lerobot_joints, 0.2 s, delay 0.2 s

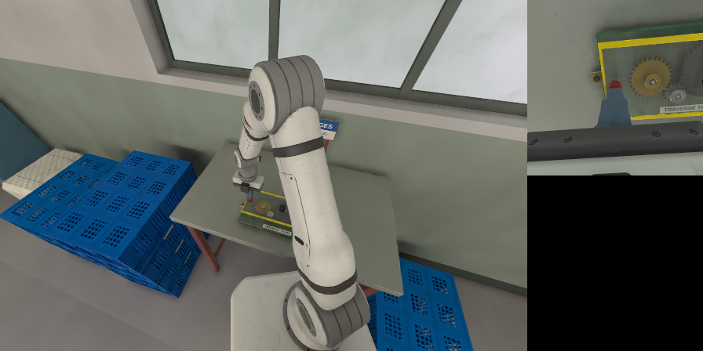R joints -18 31 119 0 29 43, 493 144 88, 0 0 -100, -42 -91 0, 0. Torso joints 573. Base. Camera 2 141 753, 67 -8 -74, -11 -99 0
{"j1.pos": -18.3, "j2.pos": 31.3, "j3.pos": 119.2, "j4.pos": 0.4, "j5.pos": 29.3, "j6.pos": 43.1, "grip.pos": 0, "t1.pos": 572.9, "forward.pos": 0.0, "left.pos": 0.0, "turn_left.pos": 0.0}

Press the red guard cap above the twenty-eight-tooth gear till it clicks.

{"j1.pos": -18.3, "j2.pos": 33.7, "j3.pos": 118.8, "j4.pos": 0.4, "j5.pos": 27.5, "j6.pos": 43.1, "grip.pos": 0, "t1.pos": 572.6, "forward.pos": -0.1, "left.pos": -0.1, "turn_left.pos": 0.0}
